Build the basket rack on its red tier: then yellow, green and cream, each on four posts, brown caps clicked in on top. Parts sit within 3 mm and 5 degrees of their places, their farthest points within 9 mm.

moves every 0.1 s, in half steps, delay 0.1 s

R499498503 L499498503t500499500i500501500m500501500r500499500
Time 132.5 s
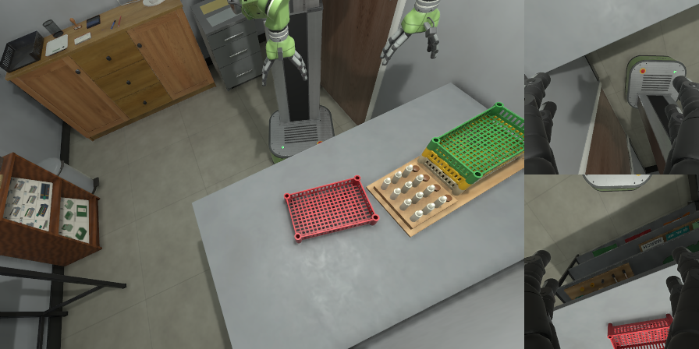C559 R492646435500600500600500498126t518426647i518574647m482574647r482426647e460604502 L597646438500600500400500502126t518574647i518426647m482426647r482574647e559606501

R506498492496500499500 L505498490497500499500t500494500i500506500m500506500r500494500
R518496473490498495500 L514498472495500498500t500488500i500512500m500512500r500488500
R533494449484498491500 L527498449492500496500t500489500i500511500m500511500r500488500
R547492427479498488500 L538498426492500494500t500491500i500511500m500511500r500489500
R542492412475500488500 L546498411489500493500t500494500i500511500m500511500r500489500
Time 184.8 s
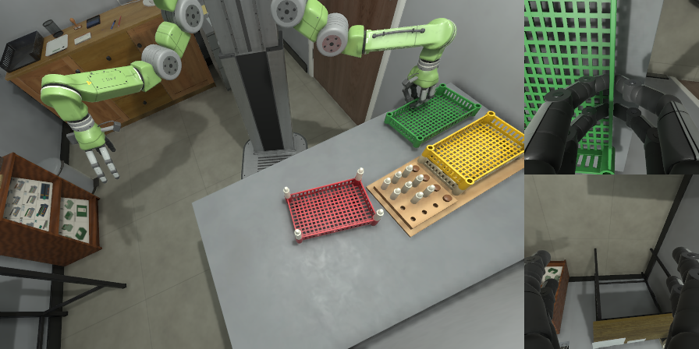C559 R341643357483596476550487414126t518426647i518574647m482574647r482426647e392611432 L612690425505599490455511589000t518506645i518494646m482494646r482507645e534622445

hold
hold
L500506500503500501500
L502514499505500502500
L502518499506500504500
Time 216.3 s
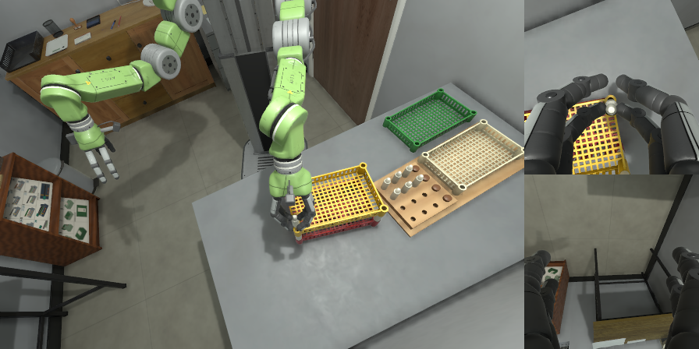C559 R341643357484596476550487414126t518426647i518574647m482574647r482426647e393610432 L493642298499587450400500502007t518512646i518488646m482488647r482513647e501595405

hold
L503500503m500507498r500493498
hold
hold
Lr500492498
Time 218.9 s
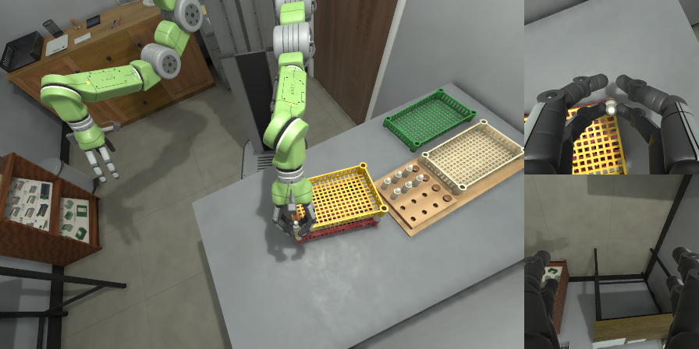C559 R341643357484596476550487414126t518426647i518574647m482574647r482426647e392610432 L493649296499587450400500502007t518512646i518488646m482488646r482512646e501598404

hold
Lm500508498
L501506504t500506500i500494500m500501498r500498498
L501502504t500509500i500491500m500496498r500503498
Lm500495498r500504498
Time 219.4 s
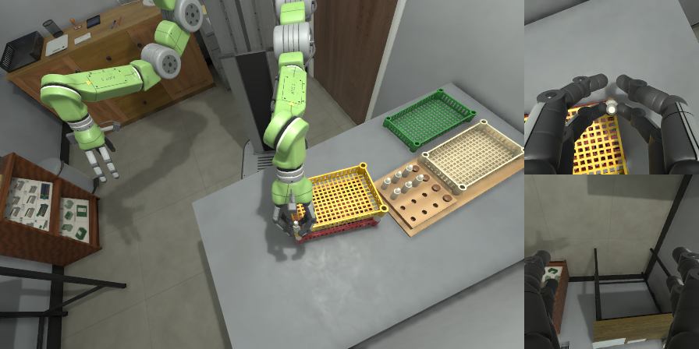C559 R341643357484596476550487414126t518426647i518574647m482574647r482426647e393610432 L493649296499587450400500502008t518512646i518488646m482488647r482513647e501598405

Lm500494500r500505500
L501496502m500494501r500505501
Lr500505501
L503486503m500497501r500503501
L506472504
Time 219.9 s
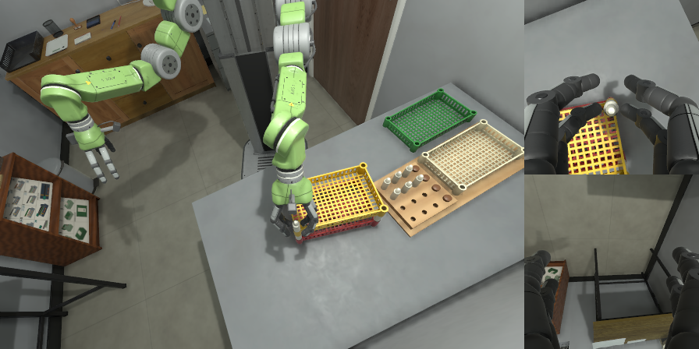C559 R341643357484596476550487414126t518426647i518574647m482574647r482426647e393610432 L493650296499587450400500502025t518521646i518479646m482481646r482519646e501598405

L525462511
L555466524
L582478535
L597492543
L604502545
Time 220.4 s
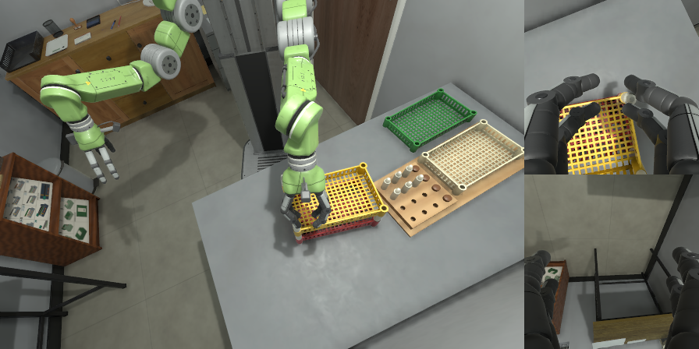C559 R341643357484596476550487414126t518426647i518574647m482574647r482426647e393610432 L502643300499587450400500502025t518521646i518479646m482479646r482521646e505597409

L606510544
L603512543500500500500
L601516544
L601518544
L601522544
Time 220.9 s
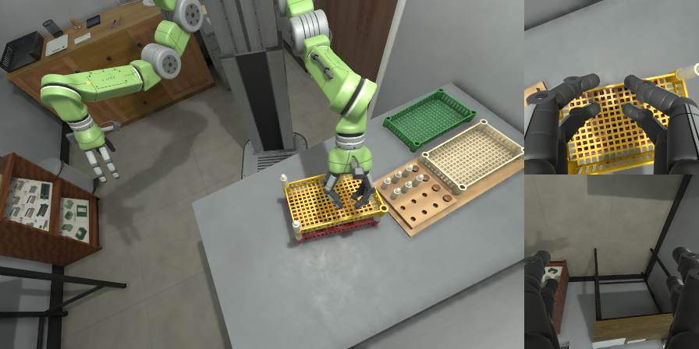C559 R341643357484596476550487414126t518426647i518574647m482574647r482426647e393610432 L529645311499586450400500502025t518521646i518479646m482479646r482521646e513600418

L601526544
L599528542
L599530542
L599532542
L596534541
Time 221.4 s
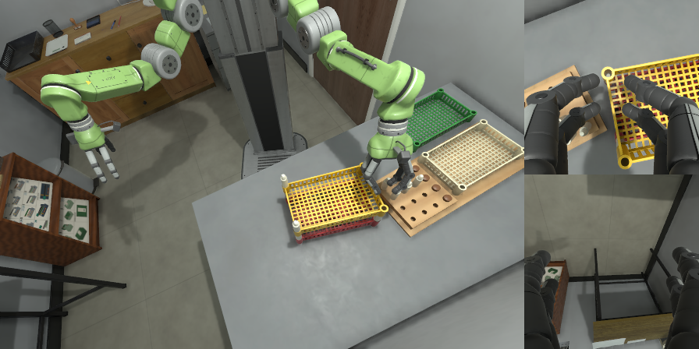C559 R341643357484596476550487414126t518426647i518574647m482574647r482426647e393610432 L552651321498586450400500502025t518521646i518479646m482479646r482521646e521602422

L595538542
L595540542
L592544540
L582542535
L567540530
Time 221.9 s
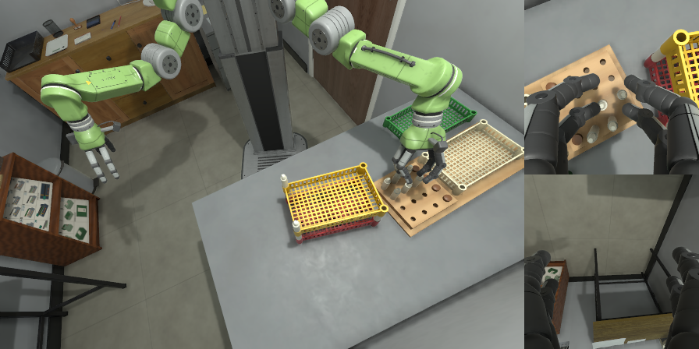C559 R341643357484596476550487414126t518426647i518574647m482574647r482426647e393610432 L579662332498586450400499502025t518521646i518479646m482479646r482521646e530604423

L548534522
L528528514
L511518509
L501508504
hold
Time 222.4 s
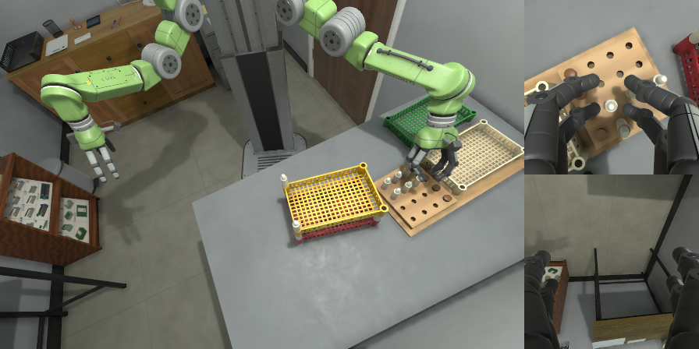C559 R341643357483596476550487414126t518426647i518574647m482574647r482426647e393610432 L590671337498587450400499502025t518521646i518479646m482479646r482521646e536606422

hold
hold
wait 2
L498496501
hold
hold
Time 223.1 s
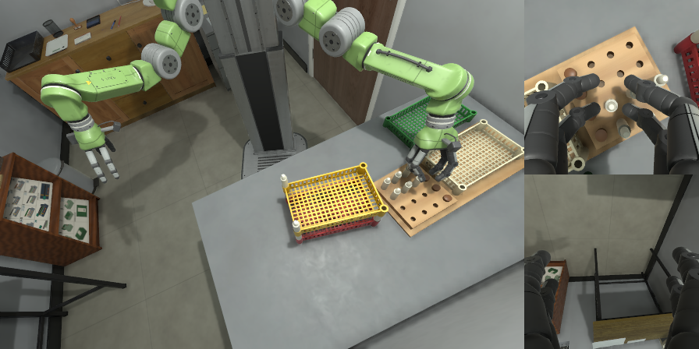C559 R341643357483596476550487414126t518426647i518574647m482574647r482426647e393610432 L590671337499587450400500502025t518521646i518479646m482479646r482521646e536606422

hold
L497516503t500496500i500504500m500504500r500496500
L497532503
L499536503t500496500i500504500m500505500r500496500
L501528502t500496500i500504500m500505500r500495500
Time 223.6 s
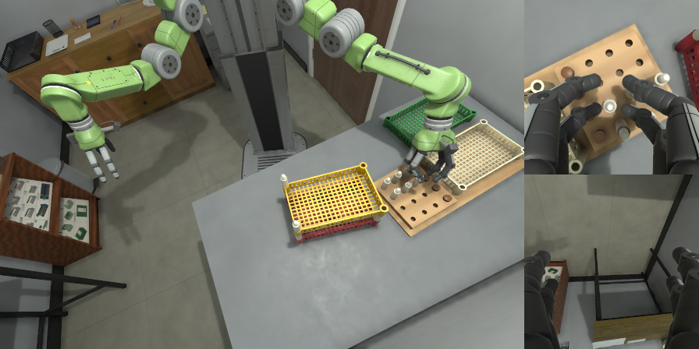C559 R341643357484596476550487414126t518426647i518574647m482574647r482426647e393610432 L590673337499587450400500502022t518519646i518481646m482481646r482519646e536607422

L499516504t500496500i500504500m500504500
Lt500496500i500504500m500504500r500496500
Lt500493498i500511496m500511496r500489496
Lt500483492i500525487m500526487r500475487
Lt500478487i500532479m500535478r500465478
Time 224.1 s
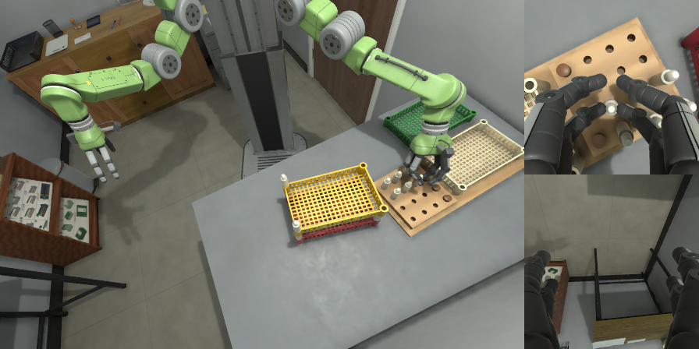C559 R341643357483596476550487414126t518426647i518574647m482574647r482426647e393610432 L590678337499587450400500502009t518512646i518487646m482487647r482514647e536608422

L500496500t500486492i500521488m500529483r500471483
L500480500t500493496i500511495m500521490r500479490
L498460501t500500499i500501499m500512495r500488495
L495440504500502500500t500507502i500492503m500502499r500498499
L487426505500506500500
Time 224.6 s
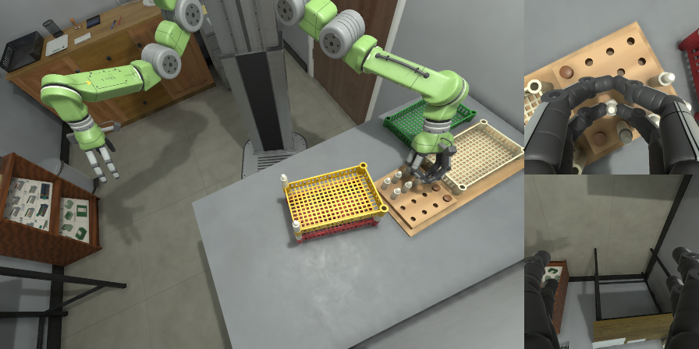C559 R341643357483596476550487414126t518426647i518574647m482574647r482426647e393610432 L590674337499587450400500502000t518507644i518496642m482489646r482512646e536607422

L468414507500516500500m500503499r500497499
L450412509501526502500t500492496i500510495m500516493r500484493e484482510
L435426514501534502500t500481490i500527485m500530483r500470483
L429442514501538502500t500473483i500536474m500541470r500459471
L425456515501540502500t500481488i500527481m500538474r500462475
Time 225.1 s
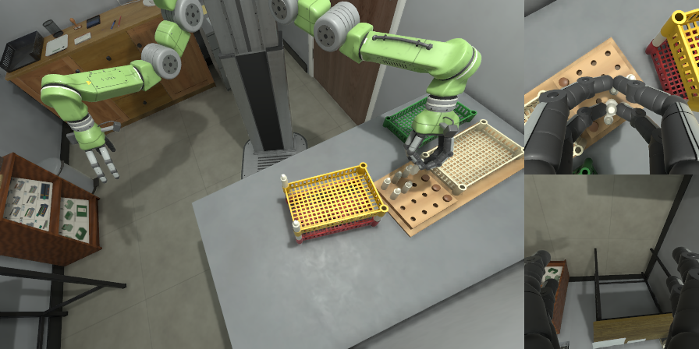C559 R341643357483596476550487414126t518426647i518574647m482574647r482426647e393610432 L580655339491587451402500518000t518507643i518496642m482489646r482512645e532603425

L424462513501540502500t500487493i500518489m500530482r500470483
L425464515501540502500t500494497i500509495m500522489r500478489
L425464515501540502500t500501500i500499500m500513495r500487495
L425468515501540502500t500508502i500490504m500503499r500497499
Re499498498 L427472514501538502500t500508502m500503499r500498499e485502501
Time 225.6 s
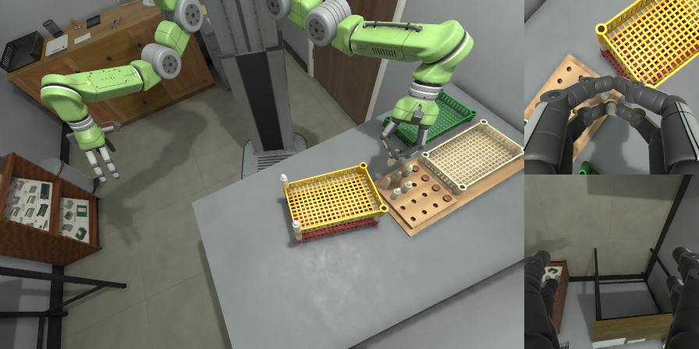C559 R341643357483596476550487414126t518426647i518574647m482574647r482426647e393610432 L563645342477587456411500547000t518507643i518496642m482489646r482512645e526599427

L437480513501534502500t501500500i500501500m500510496r500490496e487506500
Re500496500 L449490511501528502500t500484493i500522488m500527485r500473486e491510499
Re500494500 L465504508501520502500t500473484i500536474m500541471r500459472e493512498
L477514508501512502500t500477485i500531476m500542469r500458469
Lt500484490i500522485m500536477r500464477
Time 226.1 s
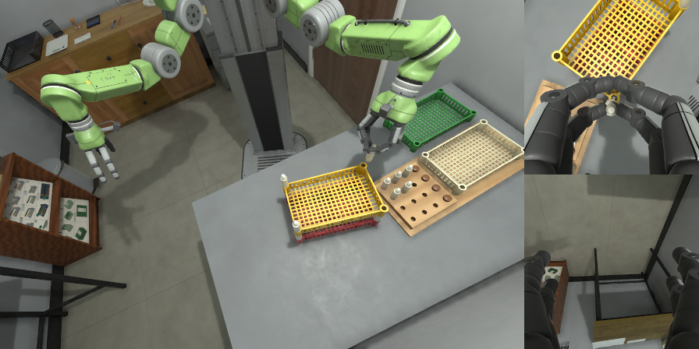C559 R341643357484596476550487414126t518426647i518574647m482574647r482426647e393609432 L546641345465587465429500570000t518507642i518497641m482489646r482512645e523601428

L497504503500502500500t500490494i500514492m500528484r500472484
Lt500497499i500505498m500520491r500481491
Lt500504501i500496502m500510496r500490496
Lt500509503i500488505m500502499r500498499
Lm500503499
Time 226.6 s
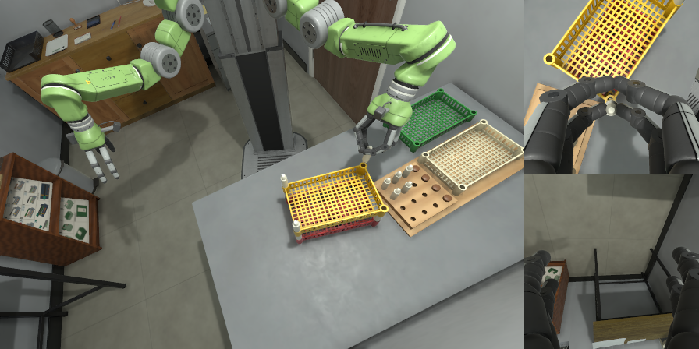C559 R341643357484596476550487414126t518426647i518574647m482574647r482426647e393609432 L545642345464587466431500572000t518508642i518496641m482489646r482512645e523601428

Lt500498499i500503499m500513495r500488495
Lt500481491i500525486m500530483r500470484
Lt500471483i500539472m500542469r500458470
Lt500478486i500530477r500458470
Lt500485491i500522485m500536476r500464477
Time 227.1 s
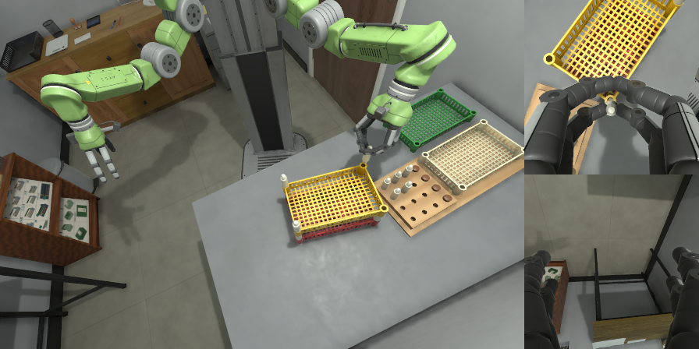C559 R341643357484596476550487414126t518426647i518574647m482574647r482426647e393609432 L545642345464587466431500572000t518507641i518497641m482489646r482512645e523601428

Re501490504 L498504501t500491495i500513492m500528484r500472484
L494516496499500498500t500498499i500505498m500520491r500480491
L494524494t500505502i500495502m500510496r500490496
L495526498t500510503i500488505m500502499r500498499
L498522501t500508503
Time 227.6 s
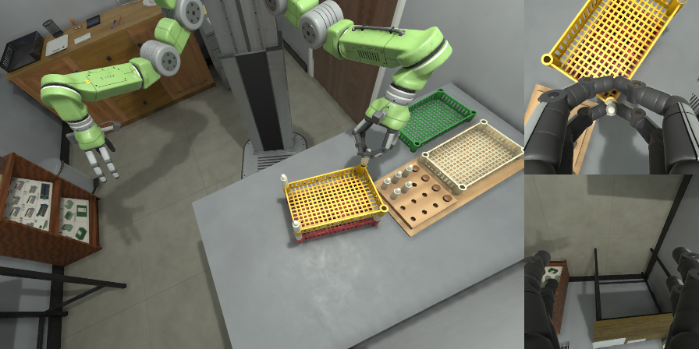C559 R341643357483596476550487414126t518426647i518574647m482574647r482426647e393608433 L544645344464587466431500572000t518508642i518496641m482489646r482512645e522602428

L499526503t500492496i500509495m500520490r500481491
L499530504t500476488i500531480m500535478r500465479
L499534504t500472483i500537473m500542470r500458471
L501532502t500482489i500526482m500539473r500461474
Lt500489493i500517490m500532481r500468482
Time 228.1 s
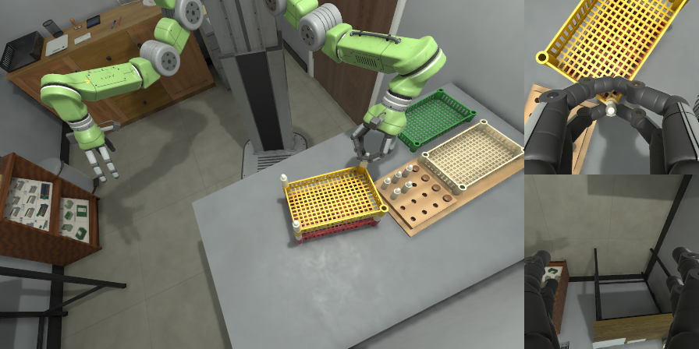C559 R341643358484596476550487414126t518426647i518574647m482574647r482426647e393608433 L544650344465587465431501572000t518506641i518497640m482489645r482512645e522604428

L499518503t500495497i500509496m500524488r500476489
L499510503t500502501i500500501m500515494r500485495
L499504503t500508503i500490504m500505498r500495499
Lt500509504i500488505m500503500r500498500
Lt500501501i500498501m500510497r500490497
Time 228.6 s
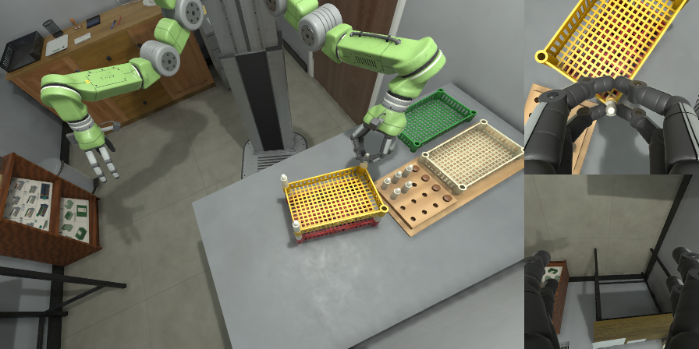C559 R341643357484596476550487414126t518426647i518574647m482574647r482426647e393608432 L544650344465587466431501572000t518510642i518494642m482489645r482512645e522604428

Lt500484492i500521488m500528485r500473486
Lt500471483i500537474m500541471r500459472
Li500531477m500542469r500459470
Lt500485491i500521487m500536477r500465478
Lt500492496i500512494m500528485r500473486
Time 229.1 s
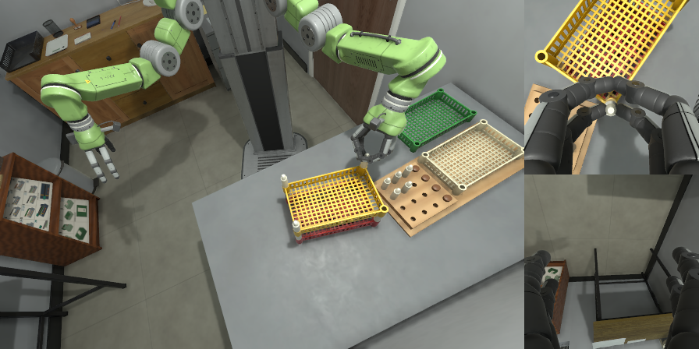C559 R341643357484596476550487414126t518426647i518574647m482574647r482426647e393608433 L544650344465587465431501572000t518507641i518497640m482488645r482511645e522604428

Lt500499499i500503499m500519491r500482492
Lt500505502i500494503m500510496r500491497
Lt500507502i500492504m500507498r500494498
L499502503t500509503i500488505m500502499r500499500
Lt500511503i500486504m500495500r500506501
Lt500510503i500487503m500492501r500509501
Lm500491501r500509501
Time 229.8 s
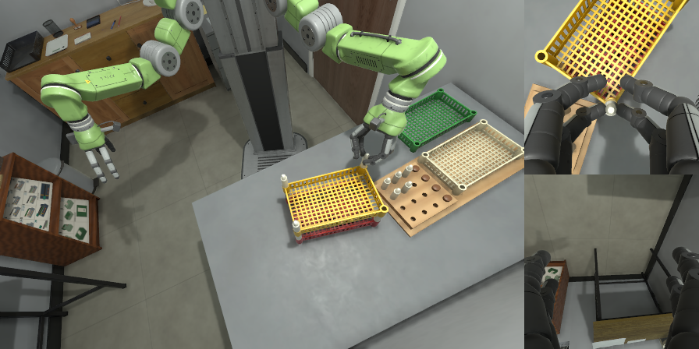C559 R341643357484596476550487414126t518426647i518574647m482574647r482426647e393608433 L544650344465587466431501572017t518518645i518485645m482487646r482513646e522604428

Lt500502501i500496501m500494501r500505501
L501490504i500499500m500498500r500502500
L501472504t500499500i500501500
L509460497500494500500t500499500
L530460481500482500500t500499500
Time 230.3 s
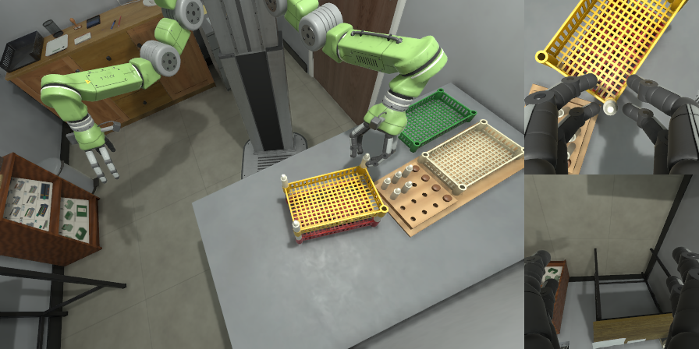C559 R341643357484596476550487414126t518426647i518574647m482574647r482426647e393608433 L544648344465587466431500572030t518523647i518477647m482479646r482521647e522603428

L548474469500472500500t500499500i500501500
L561498462500466500500t500499500
L565522461498462501500t500499500i500501500
L565548461498462501500t500499500
L562566464498462501500
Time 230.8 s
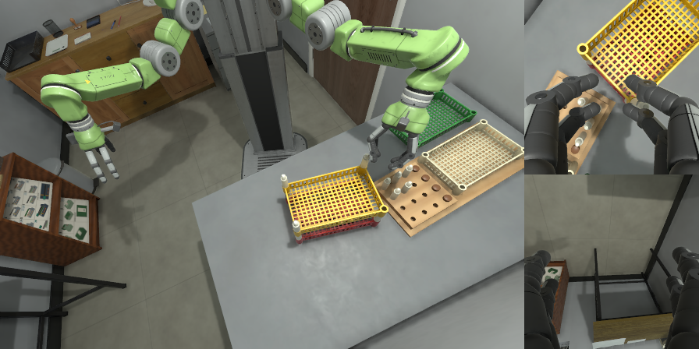C559 R341643357484596476550487414126t518426647i518574647m482574647r482426647e393608433 L556645336473587458416500554027t518522647i518478647m482479646r482521646e527601423

L555580469499466498500
L545582476499472498500
L530578483497482499500
L518566492497488499500
L508548497
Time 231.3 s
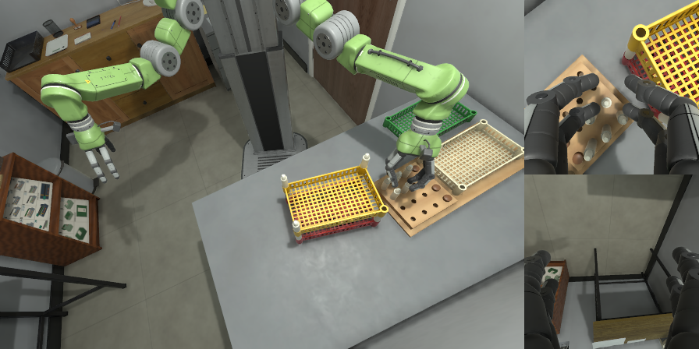C559 R341643357484596476550487414126t518426647i518574647m482574647r482426647e393608433 L569663328484587453405499531026t518521647i518479647m482479646r482521646e532606418

L501530502
L499514503
hold
hold
hold
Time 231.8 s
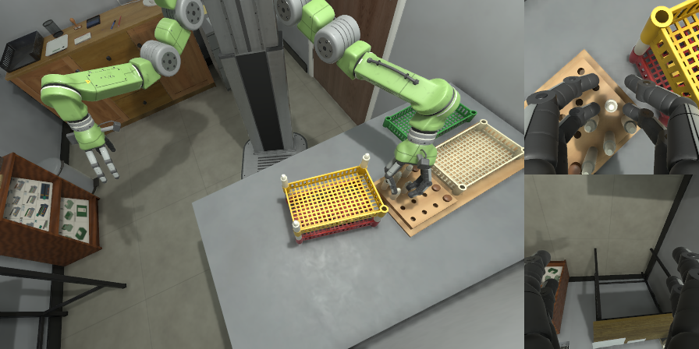C559 R341643357484596476550487414126t518426647i518574647m482574647r482426647e393608433 L570671327485586452404499528026t518521647i518479647m482479646r482521646e532608418

L499516503t500496500i500505500m500504500r500496500
L499530503t500495500i500506500r500495500
L499536504t500495500i500506500m500505500
L499526503499498498500t500495500i500506500m500505500r500495500
L499516503t500495500m500505500r500495500
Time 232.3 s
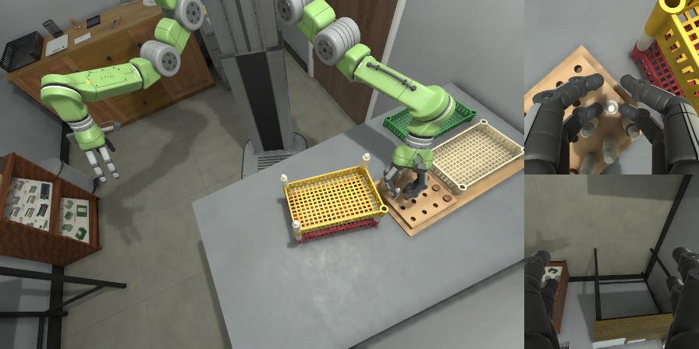C559 R341643357484596476550487414126t518426647i518574647m482574647r482426647e393608433 L570676327485587452404499528015t518516647i518484647m482483646r482517646e532609417

Lt500499500i500501499m500502500r500498500
Lt500493497i500512495m500511496r500489496
Lt500486493i500522489m500521490r500479490
Lt500483492i500525487m500525487r500475487
L499494503t500490495i500514493m500520490r500480490
